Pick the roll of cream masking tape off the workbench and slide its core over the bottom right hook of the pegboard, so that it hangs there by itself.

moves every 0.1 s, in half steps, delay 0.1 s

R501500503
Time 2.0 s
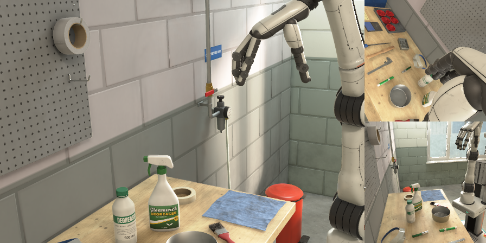C516 R555555535499600499400499503136t521485675i530648677m506649678r482650673l460647646e621586565

R500504509t500504501i500495501m500495500r500495500l500497502
R499512517
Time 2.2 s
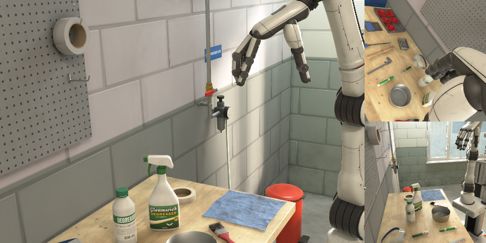C516 R555555535499600500400499503136t521485675i530648677m506649678r482650673l460647646e621586565

R494526533t501500500i500498501m501500500
R491540544500502500500t500501500i500499500m500499500
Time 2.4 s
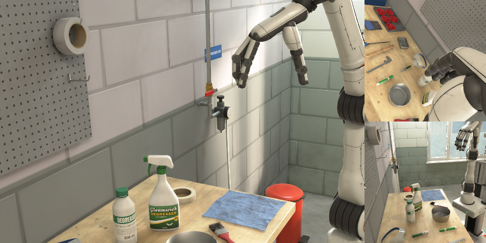C516 R555557537500600500400500503135t521488676i530644678m506645678r482645673l460644647e624585568

R489552559499504502500i500499500m500499500
R485562570499508502500i500499500
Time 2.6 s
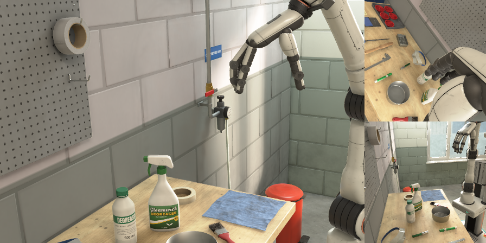C516 R554563542500600500400500503136t522488676i530643678m506646678r482645673l460644648e631586573

R481566577499510502500
R476568579501512503500
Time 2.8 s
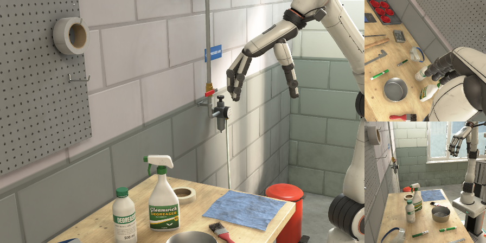C516 R553568548500600499400500505134t522489676i530643678m506645678r482645673l460644648e641587576

R473568580501514503500
R473568580501514503500
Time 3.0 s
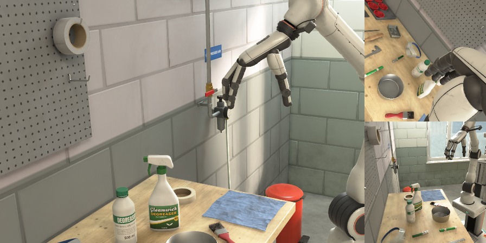C516 R549577558500600499401500511134t521489676i530644678m506644678r482645673l460644648e649588575

R472566579502512501500
R471566581502512501500
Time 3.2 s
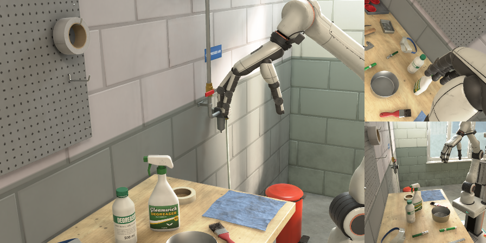C516 R546585566500600498401500515134t521489676i530644678m506644678r482645673l460644648e654590572

R469566580504514502500
R467566579504514502500
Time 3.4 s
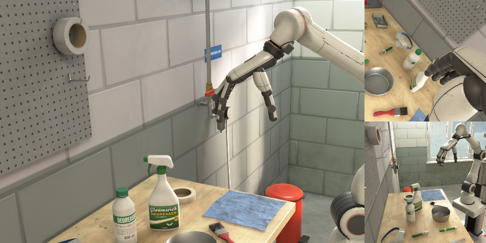C516 R543592575500600498402501519134t521489676i530644678m506644678r482645673l460644648e657591567

R465566579504514502500
R464568581502514501500
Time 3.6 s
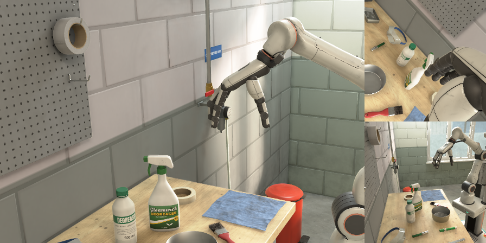C516 R539599583500600499403500524134t521489676i530644678m506644678r482645673l460644648e657591564

R464568581502514501500
R463566578504512502500
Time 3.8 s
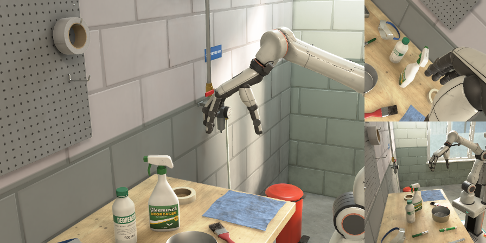C516 R535606591500600498404501529134t521489676i530644678m506644678r482645673l460644648e655591561

R463566578504512502500
R462566575502512501500
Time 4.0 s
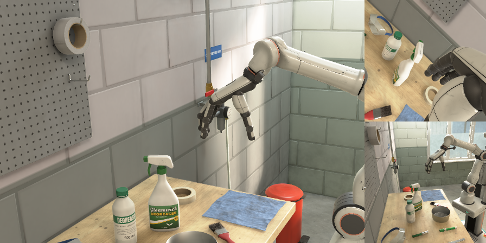C516 R531614600500600499406500533134t521489676i530644678m506644678r482645673l460644648e653590560

R462568575502514501500
R460568576504514502500
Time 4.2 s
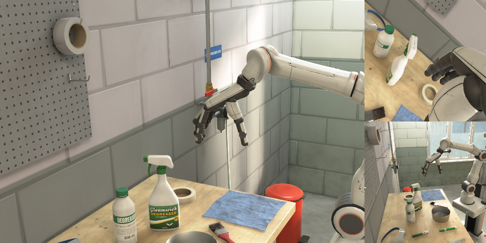C516 R527621608500600498407501537134t521489676i530644678m506644678r482645673l460644648e649589559

R461568574504512500500
R461568573503512499500
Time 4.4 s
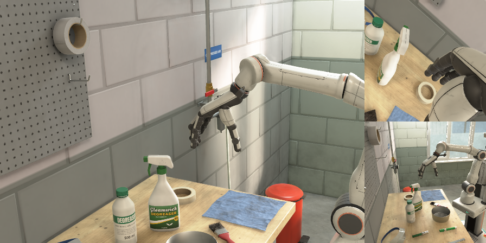C516 R522628616500600499409500542134t521489676i530644678m506644678r482645673l460644648e644588560

R461568573502512501500
R460568572504512502500
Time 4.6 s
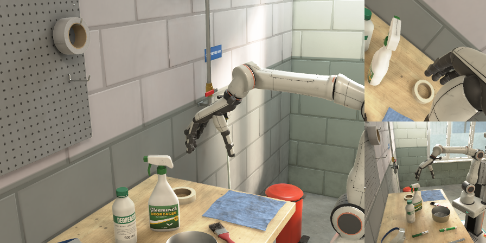C516 R518636624501600499411501546134t521489676i530644678m506644678r482645673l460644648e639586563

R458570571504512502500
R457570568502512501500
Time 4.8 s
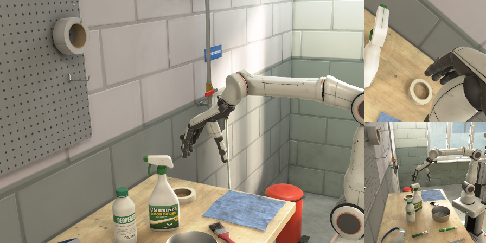C516 R513643632501600499413501550134t521489676i530644678m506644678r482645673l460644648e633586566

R458570567502510501500
R458572567504508502500
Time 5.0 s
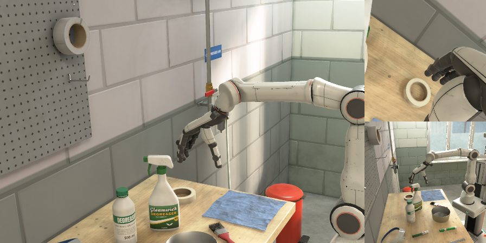C516 R508651639501600498416502554134t521489676i530644678m506644678r482645673l460644648e627585569

R459574563
R459574558
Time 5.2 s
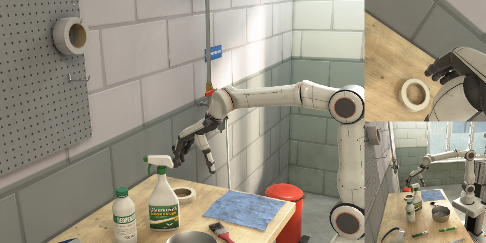C516 R503659646501600499417501556134t521489676i530644678m506644678r482645673l460644648e620586574

R461572553
R465566544
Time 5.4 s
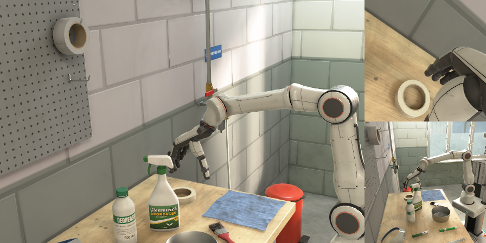C516 R499667652501600499417501556134t521489676i530644678m506644678r482645673l460644648e613587579

R472556534
R479546523
